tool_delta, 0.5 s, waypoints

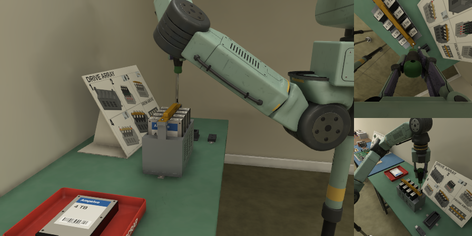R 5 52 966, 0 100 6, -63 -5 77, 31. Base. Camera 385, 0 27 96, 100 -1 0

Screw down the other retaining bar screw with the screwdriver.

R502499502500499640470 B500500500
